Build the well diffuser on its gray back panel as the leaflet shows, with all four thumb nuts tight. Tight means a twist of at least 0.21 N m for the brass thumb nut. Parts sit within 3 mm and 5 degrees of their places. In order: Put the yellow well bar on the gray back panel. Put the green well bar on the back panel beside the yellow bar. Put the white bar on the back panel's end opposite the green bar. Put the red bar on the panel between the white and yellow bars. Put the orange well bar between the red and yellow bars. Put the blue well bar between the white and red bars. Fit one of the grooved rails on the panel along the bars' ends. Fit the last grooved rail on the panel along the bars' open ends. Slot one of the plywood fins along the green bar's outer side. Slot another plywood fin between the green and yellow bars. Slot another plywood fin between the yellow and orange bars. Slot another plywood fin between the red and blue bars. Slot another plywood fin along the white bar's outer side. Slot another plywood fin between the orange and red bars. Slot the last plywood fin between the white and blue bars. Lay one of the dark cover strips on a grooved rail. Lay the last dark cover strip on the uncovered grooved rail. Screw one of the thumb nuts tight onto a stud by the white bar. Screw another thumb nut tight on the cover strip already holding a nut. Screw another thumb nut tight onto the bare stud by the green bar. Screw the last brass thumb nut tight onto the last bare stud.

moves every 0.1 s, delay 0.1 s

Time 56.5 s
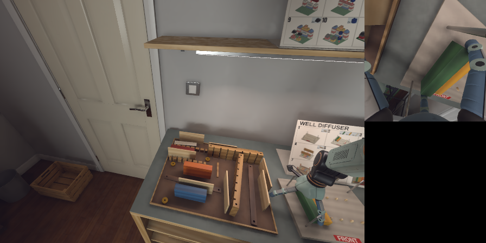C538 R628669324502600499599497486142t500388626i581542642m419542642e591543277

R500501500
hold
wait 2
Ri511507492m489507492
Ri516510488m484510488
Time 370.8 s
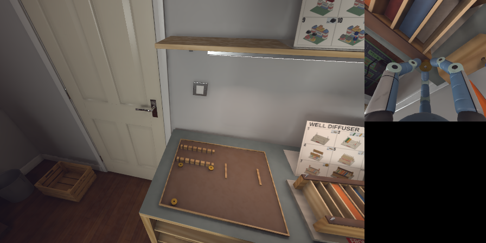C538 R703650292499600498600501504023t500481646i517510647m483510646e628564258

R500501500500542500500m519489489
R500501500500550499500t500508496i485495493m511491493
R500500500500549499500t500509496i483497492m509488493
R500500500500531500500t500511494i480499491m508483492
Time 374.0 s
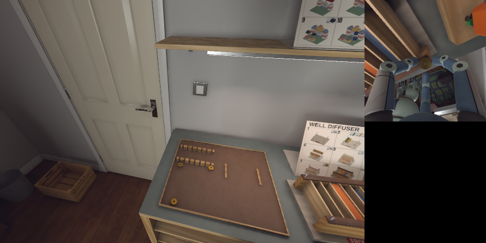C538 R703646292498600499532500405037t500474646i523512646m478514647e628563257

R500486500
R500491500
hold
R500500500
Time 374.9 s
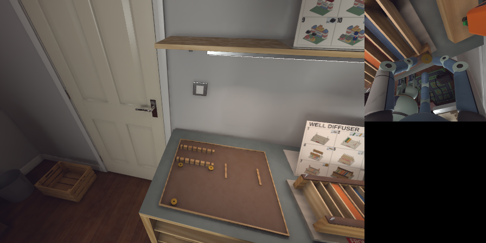C538 R700642293498600499540500409032t500476646i520512646m480512646e625558258

R467501513500479500500t500499501i501501501m499501501
R461500517500474500500t500499501m498501501
R455501520500470501500
R452501521500468501500
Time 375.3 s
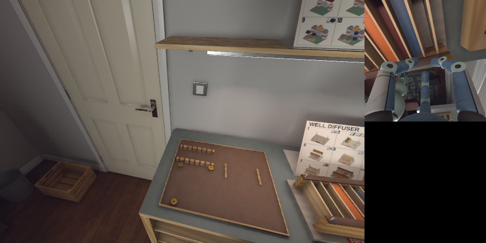C538 R683643300499600498572500430033t500475646i521512646m479512646e614548261

R451501521500467501500
R452501520500468501500
R452502520501468501500
R451502521501467501500
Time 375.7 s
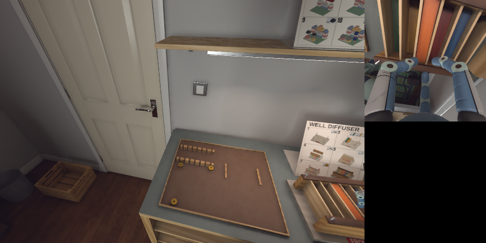C538 R664643308499600498595500468034t500475647i521512647m478512647e601539263

R451501521500467501500
R451501521500467501500
R451502521500468501500
R451502521500468501500
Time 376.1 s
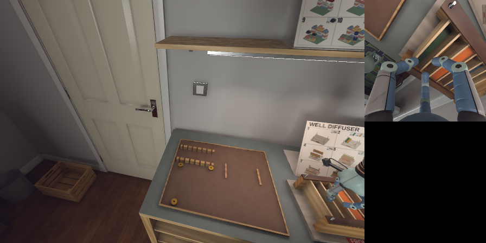C538 R639644318500600498597501524034t500475647i521512647m478512647e590534265

R451501521500467501500
R451501521500467501500
R451502521500468502500
R452502520500468502500
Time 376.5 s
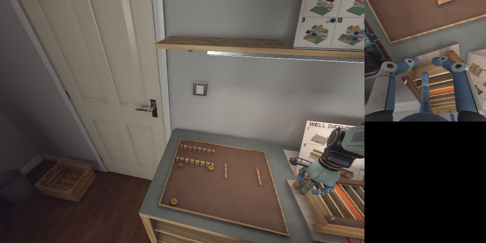C538 R620645326500600498577501564034t500475647i521512647m478512647e581532268

R451501521501467501500
R451501521501468501500
R451502521500468501500
R452502521500468501500
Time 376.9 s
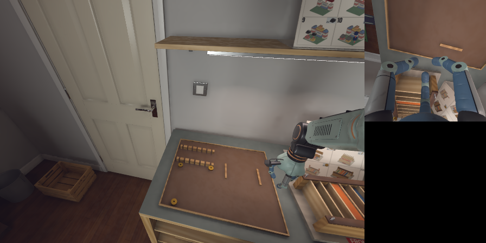C538 R598645336500600498537502593034t500475647i521512647m478512647e572532271

R451502521500468501500
R451502520501467501500
R452501520501468501500
R451501521500468501500
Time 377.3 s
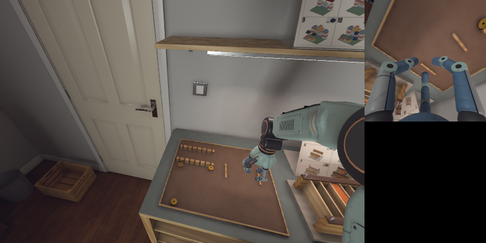C538 R577646345501600499487502599034t500475647i521512647m478512647e564533276

R451502521500467501500
R451502521501467501500
R451502521501468501500
R451501521500468501500
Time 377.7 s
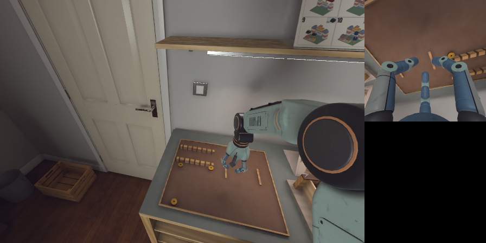C538 R555647354501600499441501581034t500475647i521512647m478512647e555538282

R451501520500467501500
R451502520501467501500
R452502521501468501500
R451503521500467501500
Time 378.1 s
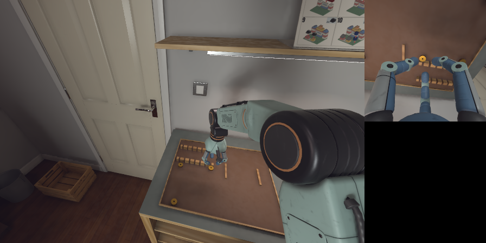C538 R533647363500600499409501542034t500475647i521512647m478512647e545545288

R452505520500468501500
R453509520501469501500
R456512519501471501500
R463517516501475501500
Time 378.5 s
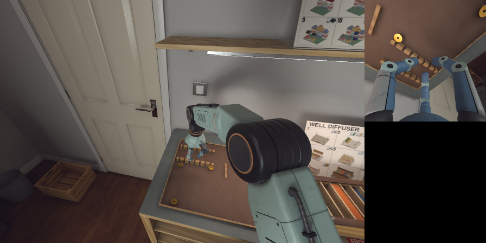C538 R512650372500600499400500494034t500475647i521512647m478512647e534557296

R470522513501480501500
R480525509501486501500
R489525505501492500500
R495520502
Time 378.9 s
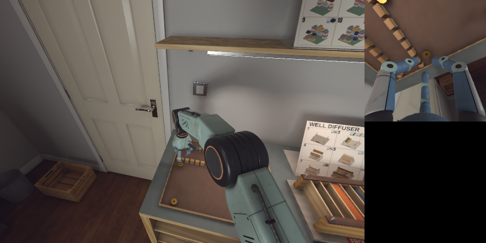C538 R500660377499600499406499467034t500475647i521512647m478512647e529569300

R498513501
R500506500500500501500
hold
hold
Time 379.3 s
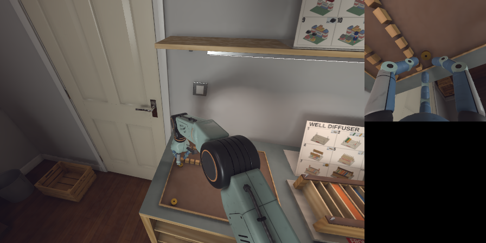C538 R499665377499600499406499466034t500475647i521512647m478512647e528570301

R500500500
hold
hold
R500507499
R500515498500500499500
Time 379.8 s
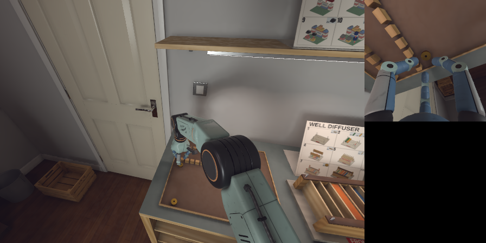C538 R499666377499600500406499466034t500475647i521512647m478512647e528571301

R500519498
R500520498
R500516499
R500511499
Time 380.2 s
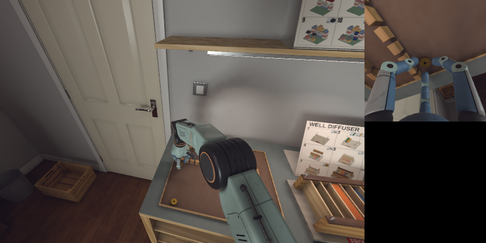C538 R499674376500600499406500466034t500475647i521512647m478512647e527574303

R500508500
R500506500
R500504500
R500501500
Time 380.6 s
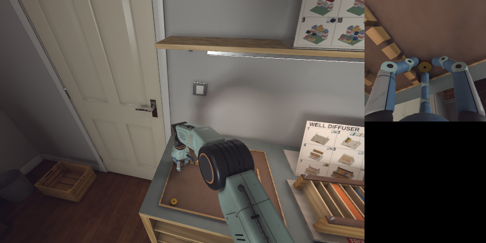C538 R499677376500600499406500466034t500475647i521512647m478512647e527576303

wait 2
Rt500505500i496497500m504498500
hold
Rt500505500i496497500m504498500
Rt500505500i495498500m504497500
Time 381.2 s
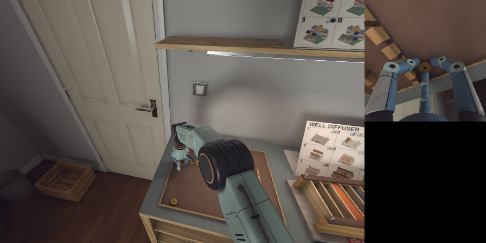C538 R499677376500600500406500466025t500480647i518510647m482510647e527576303

Rt500501500i499500500m504497500
Rt500503498i496498498m503498498
Rt500506497i492495496m507496496
Rm507496496
R500497500
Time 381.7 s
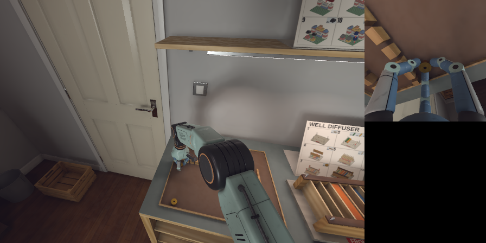C538 R499677376500600500406500466023t500481646i517509646m483510646e527576303

R500493500
R503490498
R508490496
R515490492
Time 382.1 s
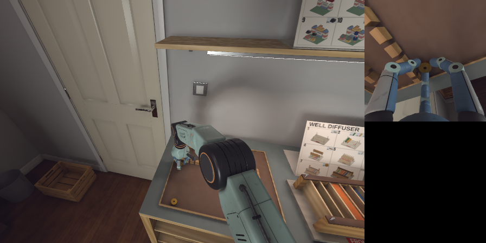C538 R500674375500600500406500466023t500481646i517509646m483510646e528572302

R525490486
R534490481500499499500
R540490478
R544489476t500507497i491495495m509496496
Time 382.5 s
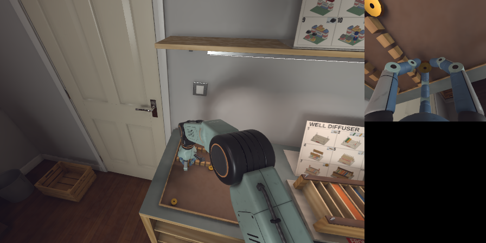C538 R512669369500600500406500465023t500481646i517509646m483510646e536559297

R545489475t500508497i490494495m510495495
R546488474500499500500
R545488475
R545489475
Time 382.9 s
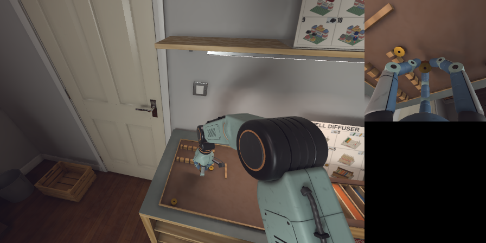C538 R533664358500600501407500464022t500481646i516509646m483510646e547546289

R545489475499499499500
R545488475
R545488475
R545489475
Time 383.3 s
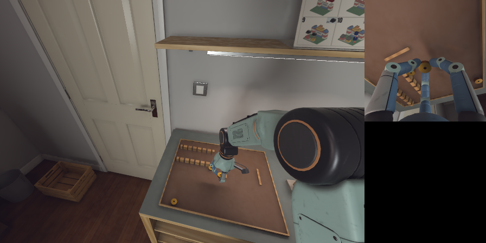C538 R555659345500600501407500463022t500481646i516509646m483510646e556537281

R546489475499499500500
R545489476
R545488476
R545488475
